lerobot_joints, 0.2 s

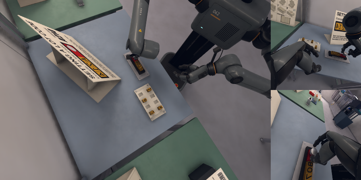R joints 105 68 -110 85 -78 108 -20, 508 -303 67, 1 -1 -100, -65 -76 0, 20, tips 16 21 123, 26 71 125, 6 44 73, -13 41 65. L joints 62 65 -50 122 -110 51 -88, 468 -44 121, -11 -72 -68, -99 1 15, 17, tips 16 -23 123, 26 -70 125, 6 -44 75, -13 -40 66. Torso joints 553. Base. Camera 879 -118 715, -29 -8 -95, -58 80 11
{"right_j1.pos": 104.5, "right_j2.pos": 67.6, "right_j3.pos": -110.3, "right_j4.pos": 85.1, "right_j5.pos": -78.1, "right_j6.pos": 107.6, "right_j7.pos": -20.3, "right_grip.pos": 21, "right_thumb_x.pos": 16.3, "right_thumb_y.pos": 21.1, "right_thumb_z.pos": 123.5, "right_index_x.pos": 25.7, "right_index_y.pos": 71.3, "right_index_z.pos": 125.2, "right_middle_x.pos": 5.6, "right_middle_y.pos": 44.1, "right_middle_z.pos": 73.0, "right_ring_x.pos": -13.2, "right_ring_y.pos": 40.8, "right_ring_z.pos": 64.6, "left_j1.pos": 61.6, "left_j2.pos": 64.9, "left_j3.pos": -50.3, "left_j4.pos": 122.1, "left_j5.pos": -109.5, "left_j6.pos": 51.1, "left_j7.pos": -87.6, "left_grip.pos": 17, "left_thumb_x.pos": 16.3, "left_thumb_y.pos": -23.4, "left_thumb_z.pos": 123.3, "left_index_x.pos": 25.6, "left_index_y.pos": -69.7, "left_index_z.pos": 125.0, "left_middle_x.pos": 5.6, "left_middle_y.pos": -43.6, "left_middle_z.pos": 74.5, "left_ring_x.pos": -13.1, "left_ring_y.pos": -40.1, "left_ring_z.pos": 66.4, "t1.pos": 553.1, "forward.pos": 0.0, "left.pos": 0.0, "turn_left.pos": 0.0}

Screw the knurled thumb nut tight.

{"right_j1.pos": 107.7, "right_j2.pos": 72.7, "right_j3.pos": -109.7, "right_j4.pos": 97.3, "right_j5.pos": -91.3, "right_j6.pos": 101.8, "right_j7.pos": -39.3, "right_grip.pos": 21, "right_thumb_x.pos": 16.1, "right_thumb_y.pos": 21.6, "right_thumb_z.pos": 123.5, "right_index_x.pos": 25.3, "right_index_y.pos": 71.5, "right_index_z.pos": 125.2, "right_middle_x.pos": 5.6, "right_middle_y.pos": 44.3, "right_middle_z.pos": 73.7, "right_ring_x.pos": -13.3, "right_ring_y.pos": 40.1, "right_ring_z.pos": 67.0, "left_j1.pos": 61.6, "left_j2.pos": 64.9, "left_j3.pos": -50.3, "left_j4.pos": 122.1, "left_j5.pos": -109.6, "left_j6.pos": 51.1, "left_j7.pos": -87.5, "left_grip.pos": 18, "left_thumb_x.pos": 16.4, "left_thumb_y.pos": -23.3, "left_thumb_z.pos": 123.4, "left_index_x.pos": 25.5, "left_index_y.pos": -69.7, "left_index_z.pos": 125.0, "left_middle_x.pos": 5.6, "left_middle_y.pos": -43.8, "left_middle_z.pos": 74.2, "left_ring_x.pos": -13.2, "left_ring_y.pos": -40.2, "left_ring_z.pos": 66.1, "t1.pos": 553.1, "forward.pos": 0.0, "left.pos": 0.0, "turn_left.pos": 0.0}
